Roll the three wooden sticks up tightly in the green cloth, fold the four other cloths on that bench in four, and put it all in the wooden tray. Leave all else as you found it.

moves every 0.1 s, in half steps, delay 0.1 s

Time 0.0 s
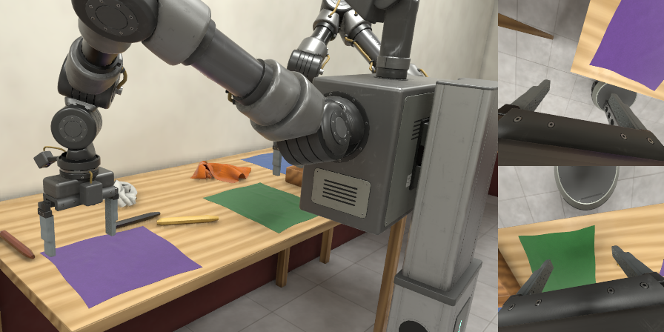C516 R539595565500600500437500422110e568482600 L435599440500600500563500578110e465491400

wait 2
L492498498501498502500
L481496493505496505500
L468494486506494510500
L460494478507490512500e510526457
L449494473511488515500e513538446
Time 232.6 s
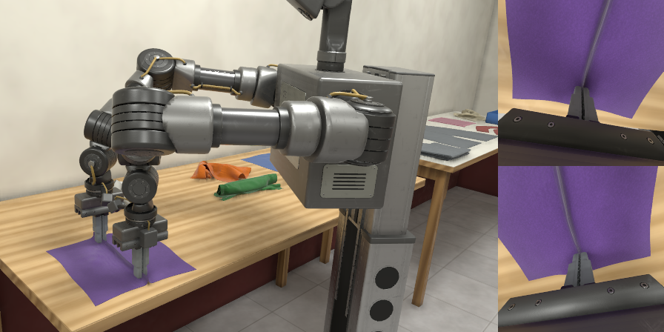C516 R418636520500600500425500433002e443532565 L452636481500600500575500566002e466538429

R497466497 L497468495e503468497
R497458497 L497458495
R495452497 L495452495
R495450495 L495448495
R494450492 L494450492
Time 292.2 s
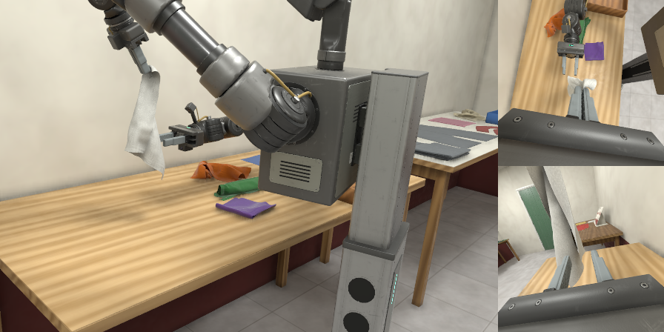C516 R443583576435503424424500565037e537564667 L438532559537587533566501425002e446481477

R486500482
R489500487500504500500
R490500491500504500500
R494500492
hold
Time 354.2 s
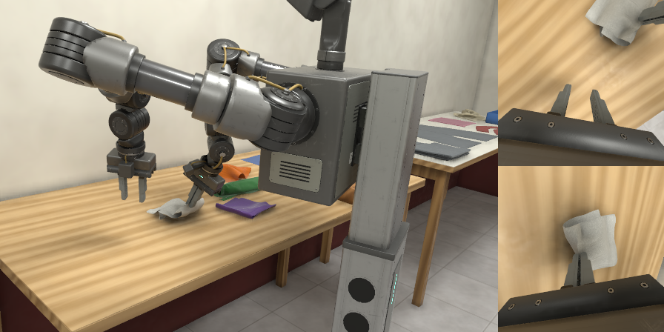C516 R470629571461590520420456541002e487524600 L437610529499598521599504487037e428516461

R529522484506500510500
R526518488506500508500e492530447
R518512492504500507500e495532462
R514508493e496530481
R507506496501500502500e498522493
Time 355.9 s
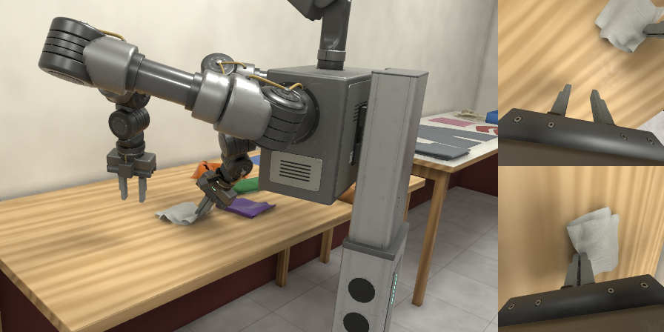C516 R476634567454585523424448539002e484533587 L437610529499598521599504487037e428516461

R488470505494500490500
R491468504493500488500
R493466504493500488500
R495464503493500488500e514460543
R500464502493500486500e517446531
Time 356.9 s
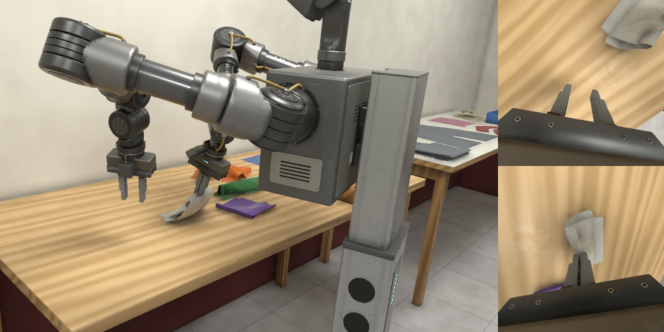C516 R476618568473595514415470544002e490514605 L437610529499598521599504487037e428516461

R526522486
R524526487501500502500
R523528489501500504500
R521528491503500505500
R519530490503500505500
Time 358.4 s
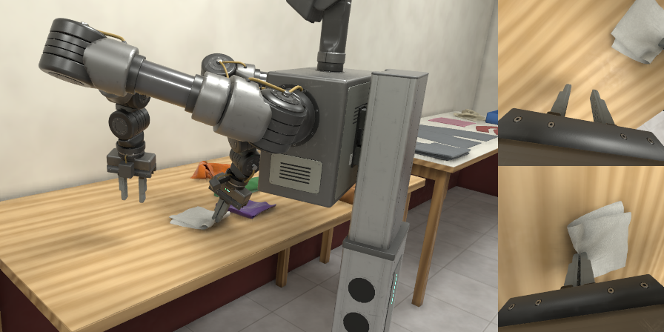C516 R490635560466592518418462542002e484534586 L437610529499598521599504487037e428516460

R502502499500500500500
hold
hold
hold
hold
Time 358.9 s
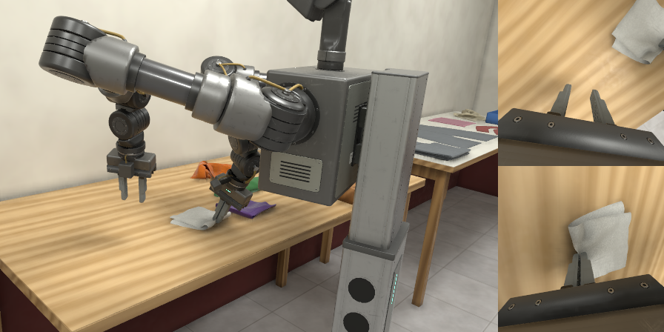C516 R490635560465592518418461542002e484535585 L437611529499598521599504487037e428515461

hold
R500500500500500500516
hold
hold
hold
R500498500
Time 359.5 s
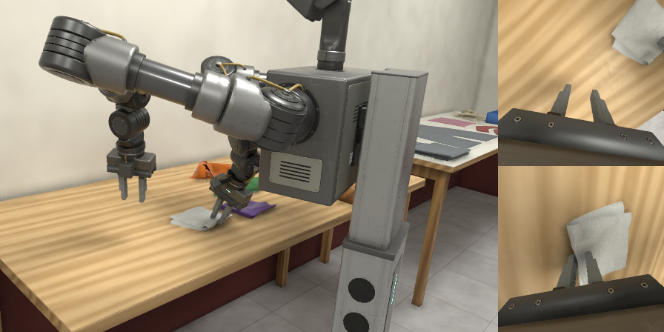C516 R490635560466592518418461542018e484535585 L437610529499598521599504487037e428515461

R500496500
R500494500
R502494500
R502490500
R504482499
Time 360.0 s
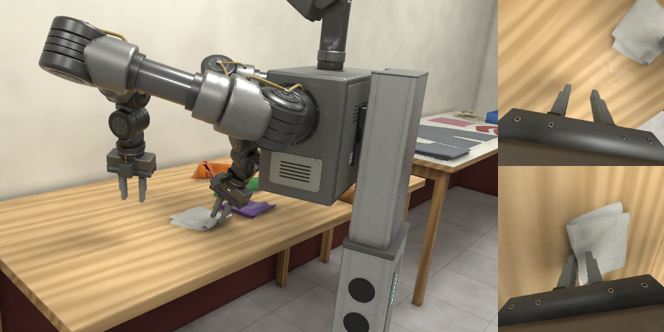C516 R490634560466592518418461542018e484534585 L437610529499598521599504487037e428515461

R504478499
R504476499497502497500e504472507
R504470507494506492504e508448525
R507458520491510487500e515424549
R510452542489516487506e519428581
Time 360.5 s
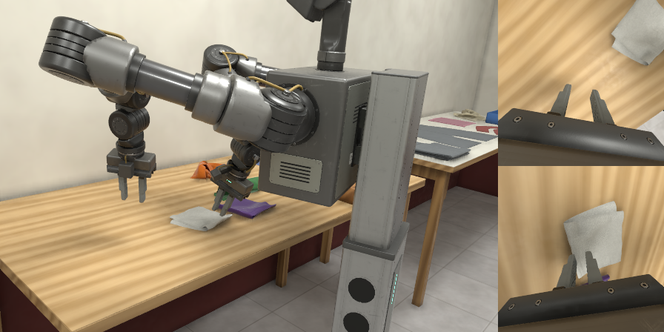C516 R491627561469594516418465546020e485527587 L437610529499598521599504487037e428515461

R509460566488520489500e526450611
R507476564489518493500
R503490538495510497500
R502496511
hold
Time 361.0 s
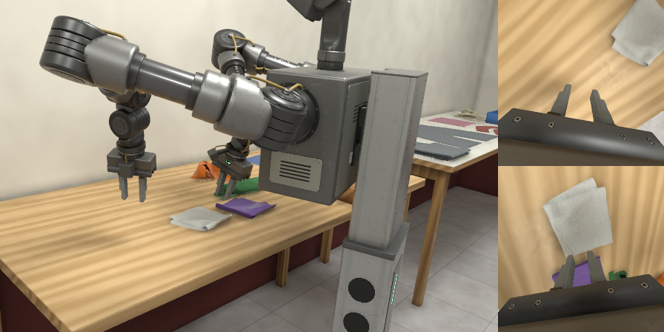C516 R493620573477597512423474558024e490516608 L437610530499598521599504487037e428515461

hold
hold
hold
R500502502
R500502502
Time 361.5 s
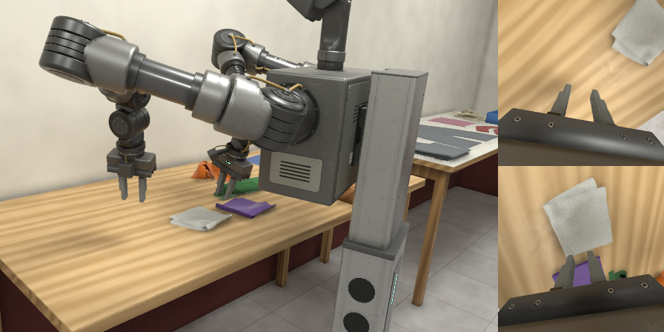C516 R493620573477597513422474558024e490516607 L437610530499598521599504487037e428515461

hold
hold
hold
R504490536497508497500
R506482569493518496503
R508476593491524494500
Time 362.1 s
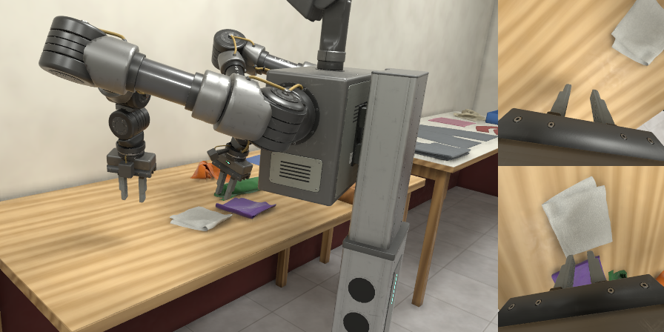C516 R493620575478597513423475559024e491516611 L437610529499598521599504487037e428515461

R510478593489524493504
R509478591491524494500
R507478588491522494500e585484609
R507482590491522494500
R506490592493524494500
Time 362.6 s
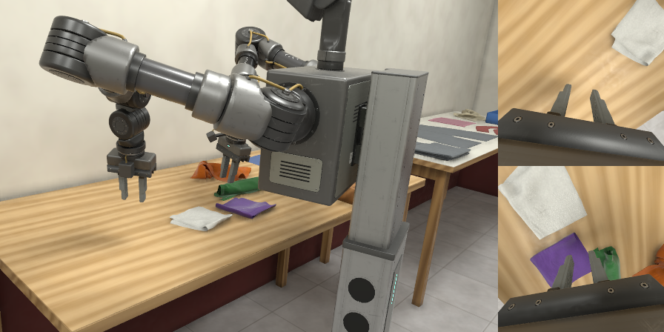C516 R495614600486599508437485576029e514511647 L437610529499598521599504487037e428515461

R506502592495524495500
R504510594495524495500
R502514591495524495500
R502516591495524495500e570518550
R502516591497524495500e564516542
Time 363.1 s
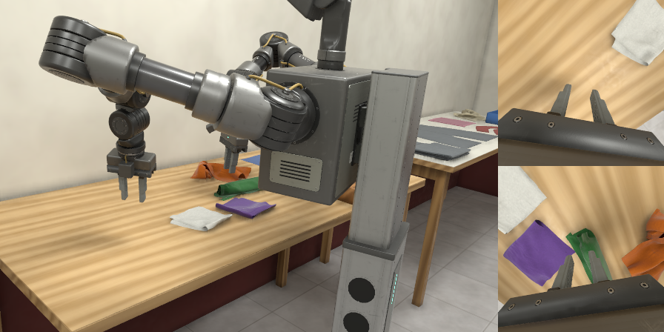C516 R496615623492600505454492589029e533516664 L437610529499598521599504487037e428515461

R504516594497524495500e557518535
R504516594497524495500e551520529
R502518591497524497500e549518526
R502522583497522497500e541534525
R503528571497518495500e528540519
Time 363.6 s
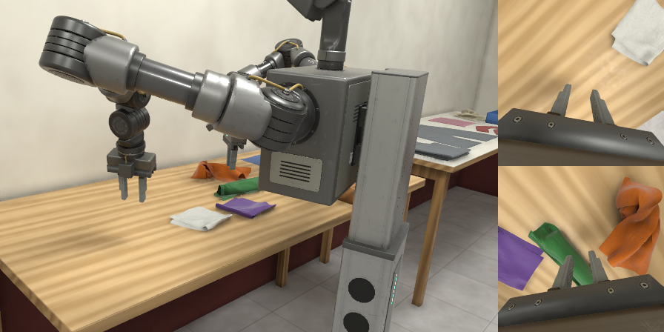C516 R496619645497600502472497596029e544520671 L437610529499598521599504487037e428515461

R501534554497514495500
R499534537499510498500
R499526520500508498500
R500518510
hold
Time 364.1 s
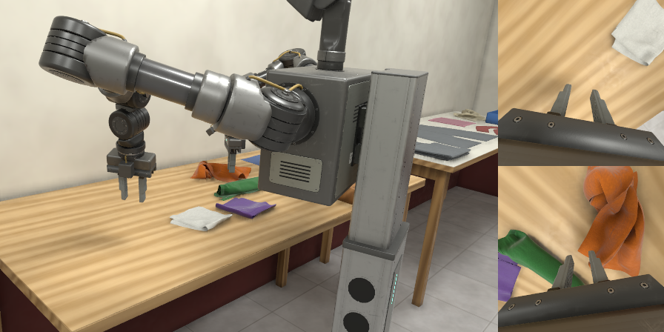C516 R497627657500600500484500599029e547528674 L437610529499598521599504487037e428515461

R502502500500500500500
R500500500
R500500500
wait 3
R501498496
hold
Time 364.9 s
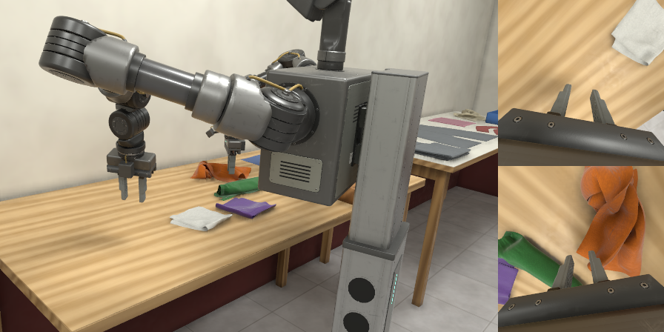C516 R497628658500600500484500599029e547529674 L437610529499598521599504487037e428515461

hold
hold
R500502500
R502506500
R501512502
R503518503
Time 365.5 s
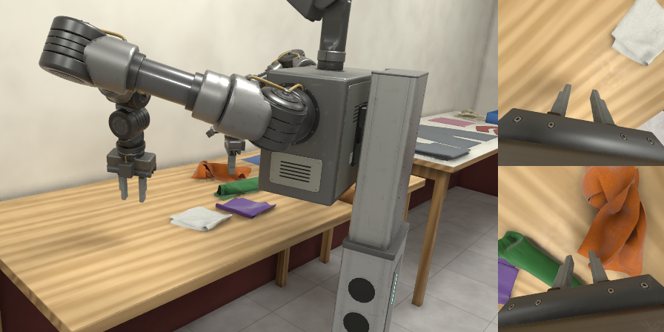C516 R497628657500600500484500599029e547529674 L437610529499598521599504487037e428515461

R503520503
R504522501
R502520500
R500514500
R500510500
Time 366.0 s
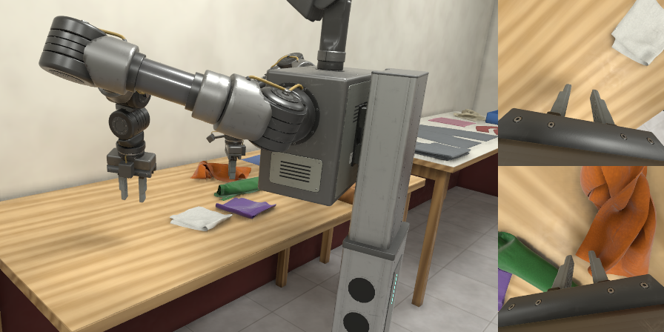C516 R497633658500600500484500599029e547532674 L437610529499598521599504487037e428515461

R502506500
R502504500
R500504500
R500506500
R500508500
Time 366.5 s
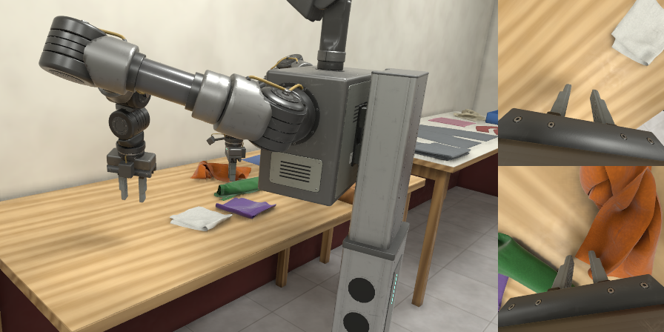C516 R498635658500600500484500599029e547533674 L437610529499598521599504487037e428515461

R500510500
R500512500
R500512500
R500508500
R500504500e505512503
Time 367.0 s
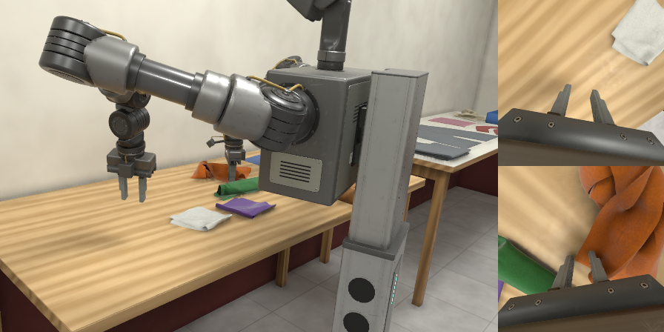C516 R497638658500600500484500599029e546535674 L437610529499598521599504487037e428515461

R500506500e505518503
Re505512503
hold
R500506500498500500496
hold
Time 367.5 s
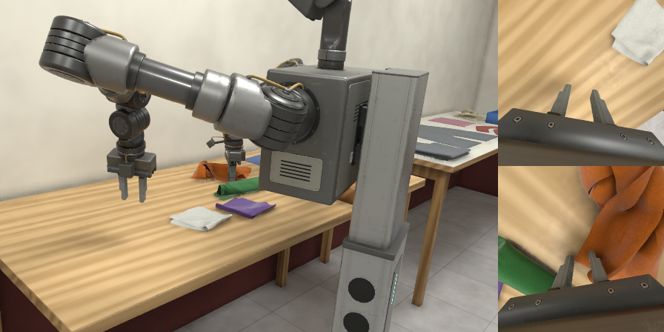C516 R497638658500600501484499599029e547537674 L437610529499598521599504487037e428515461

R500506500500500500491
hold
hold
R500506498498500500500
R500506498498500500494
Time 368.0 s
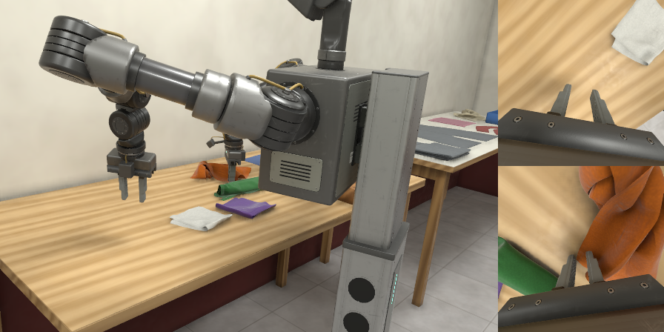C516 R497638658500600501484499599020e547537674 L437610529499598521599504487037e428515461

hold
hold
hold
R500506500498500500495
hold
hold
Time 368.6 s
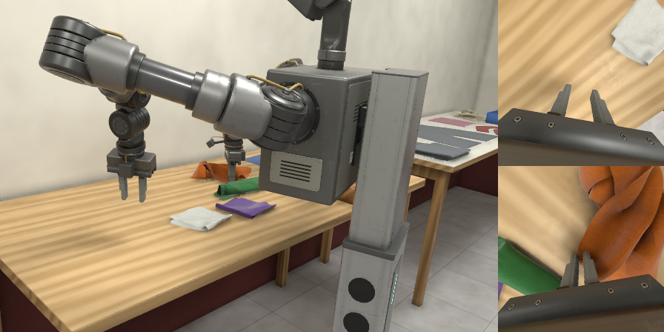C516 R497638658500600501484499599010e547537674 L437610529499598521599504487037e428515461

hold
R502506499500500500497
hold
hold
hold
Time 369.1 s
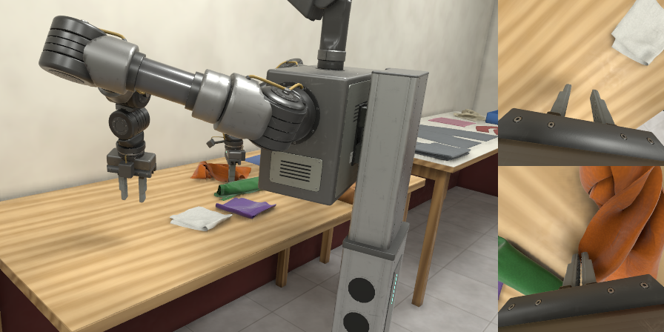C516 R497638658500600501484499599005e547537674 L437610529499598521599504487037e428515461

hold
R500506500
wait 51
R500502500
R500500500
R500500500498500500495
R500498500
hold
R500496498
R500494498
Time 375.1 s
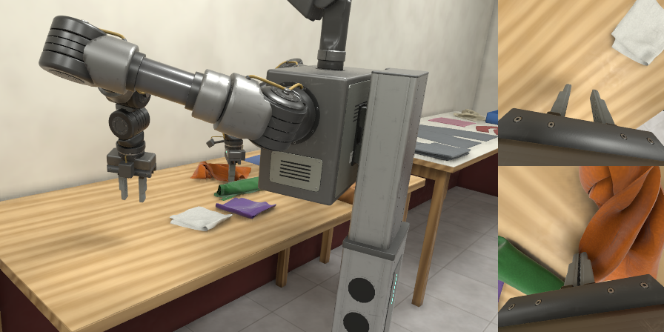C516 R497637658500600500484500599002e547537674 L437610529499598521599504487037e428515461

R500490500
R500486500
R500482500
R502478500
R502476500
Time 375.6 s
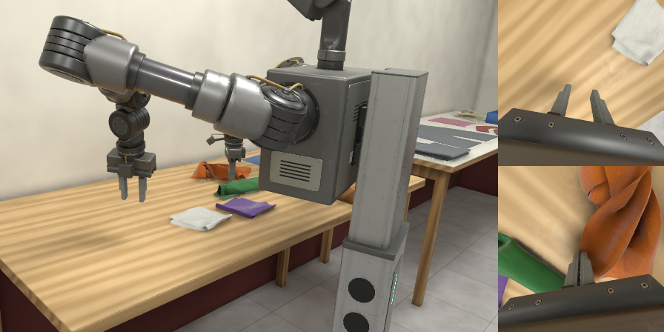C516 R497634658500600500484500599002e548534675 L437610529499598521599504487037e428515461

R500476500
R500480500
R500482500
R500488500
R500492500
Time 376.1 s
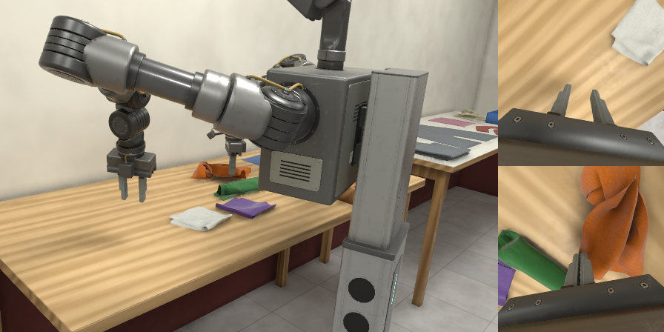C516 R498629658500600500484500599002e549532675 L437610529499598521599504487037e428515461

hold
hold
hold
hold
hold
R500492500 L498498500502500500500
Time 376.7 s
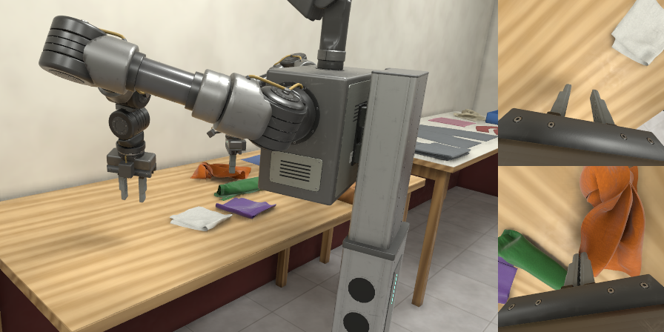C516 R497628658500600500484500599002e549531675 L437610529499598521599504487037e428515461

R497482503501498502500 L499496498504500499503
R494466507503498505500 L497494497507502498500
R494452509503496505500 L495492495509506496500
R491440512502494507500 L493488494511506497500
R490432514502494507500 L491486494513506497500
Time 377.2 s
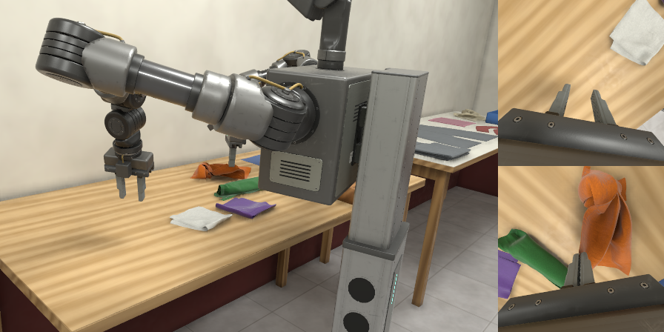C516 R496619660496600501481498598002e552527675 L436609529502596527599503484040e428517454

R490430514504494507500 L491486494515506496500
R488428514504494509500 L492486492515508496503
R488428516504494509500e525462498 L492486492515508496500
R490428516502494509500e524460496 L493486494514508495500
R490428514502494507500e519450490 L493488496514506495500
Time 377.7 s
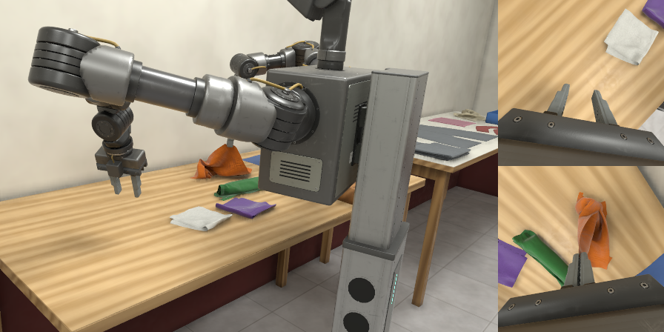C516 R493603663489599504477494597002e557520675 L434605527507592538598501479043e430519444

R491428512504492507500e519448488 L493488496514506495500
R490426508504492509500e523458491 L491488494516506494500
R491426504503492511500e524468494 L493486494516506494503
R490426500503492511500e522470493 L495486497514506495500
R490426498503490511500e521462489 L495488497514508495504
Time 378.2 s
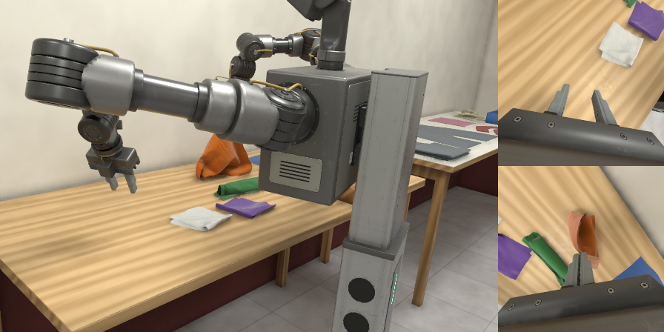C516 R491584665481598505471489595002e563509673 L432602526513586548596500474045e433523434

R493428494503490511500e524462487 L492490498514506493500
R494428492503490511500e524464487 L493490496516506494500
R492426490503490511500e525460483 L494488499515506496500
R492426490503492511500e525458481 L496488499514506495500
R492424490503490511500 L496488501514506493503
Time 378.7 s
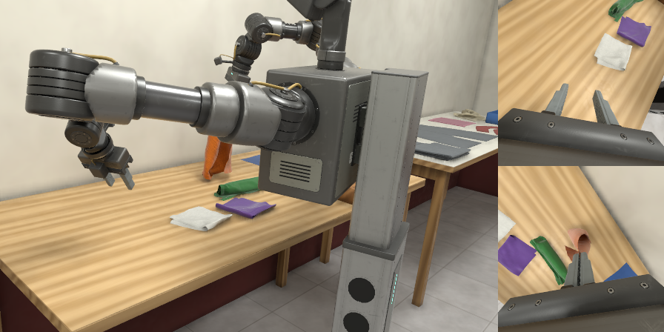C516 R489565664471595506464483592002e569499670 L431599525520579558595499468047e435526428

R494426492503490511500 L494488501516506494500
R492426490503490511500 L496490501516506494500
R491428487503490513500 L496490501514506495500
R487430478503488511500 L495490503514506495500
R481438469502486509500 L495490503514504493500
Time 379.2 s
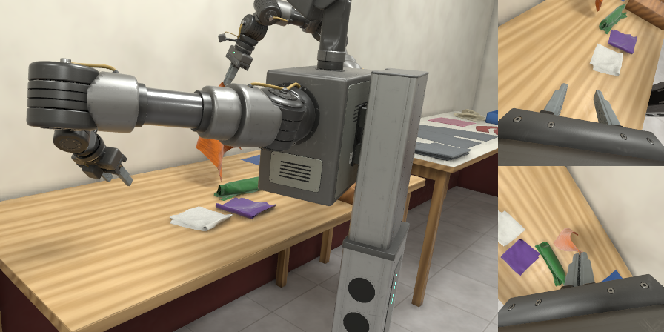C516 R487547661460592506459476588002e574492666 L429597526527570566593499463050e437530424

R474450455502482507500e490470481 L497492503514504493500
R468462445502480507500e484472480 L497492503514506493500
R466472438503482505500 L497492505516506494500
R464478438501482502500 L496492507516506494500
R464482436500480502500 L498492508514504493500
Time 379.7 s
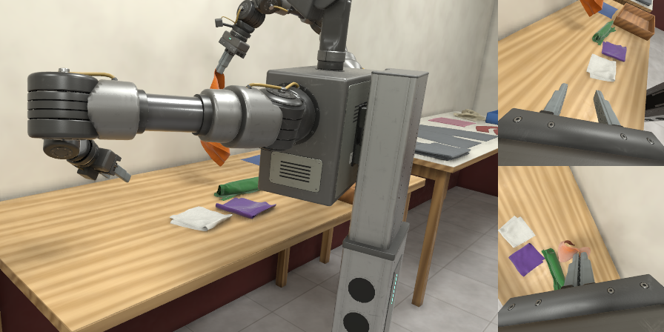C516 R480536648455589502447472580002e571486662 L429595527535559573591498458050e437533422

R464484436500480502500 L496492507514504493500
R466486436501482502500 L498492508514504493500
R467486434501484502500 L498492508514506493500
R467488432501484502500 L500492508515506491500
R467490432500484502500e465482475 L498492510515504491500
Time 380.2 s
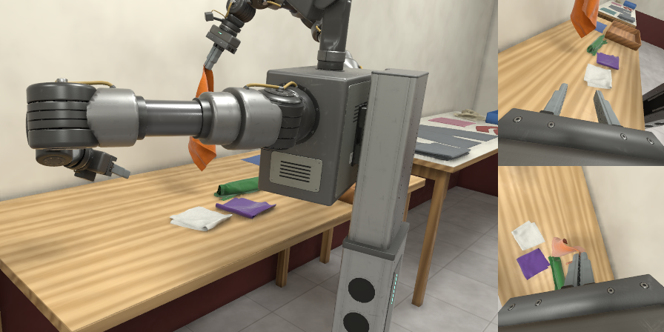C516 R471532632454589496436470571002e562481657 L428592529541548578589498454050e437537422

R469496433500486502500e465482475 L500494510515504491500
R471498431500488500500 L500494510514504493500
R471500431500488500500 L501494513514504493500
R471500431500490500500 L499494512514504493500
R471500431500490502500 L499494512515504491500
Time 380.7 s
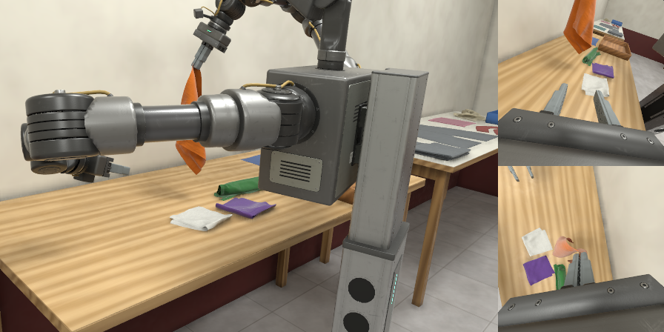C516 R464531614454589490428470563002e552477650 L428591532547535581587498450050e436542424

R471500431500490500500 L500494510515504491500
R471500431498490500500 L502494511515504491500
R472500429498488500500 L500494510516504494500
R472502429500488502500 L499494512516504494500
R471502431500490502500e463490458 L499494512514504493500
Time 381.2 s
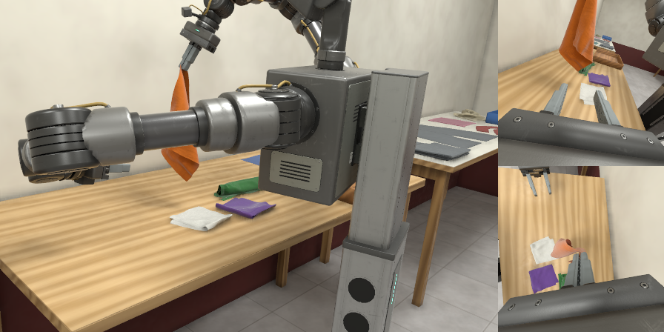C516 R456532597456589486423470556002e541475642 L427589534552521583585499447050e435548426

R474500436500490500500 L502494511512504493500
R477500443500490500500 L500496508512504493500
R481500452 L500496508510504494500
R484500463500494500500 L500496508507502496500
R490498475 L501496506505502497500
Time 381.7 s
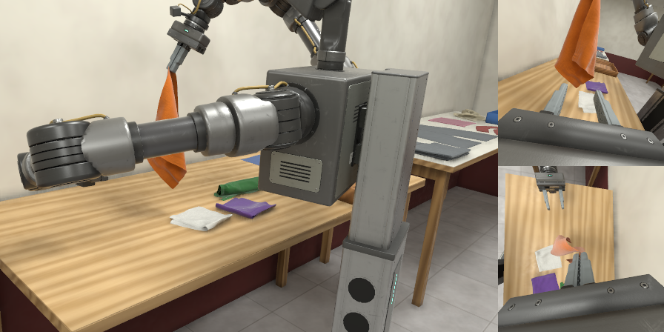C516 R450532582457588483419470551002e532473632 L427588537556510582583500444050e434554429

R496500485
R498500493 L500500500502500499500
L500500500
hold
hold
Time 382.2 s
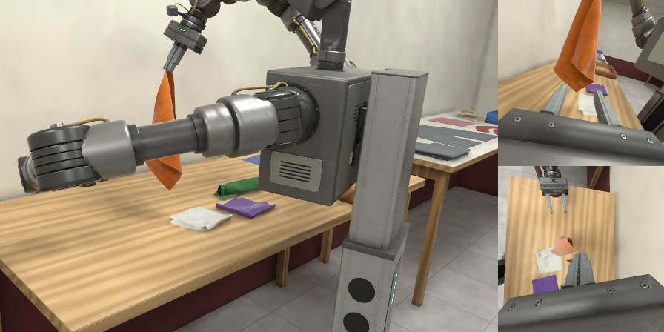C516 R449532579457588482418470549002e530473629 L427588537556507582583500443050e434555430

hold
hold
hold
hold
hold
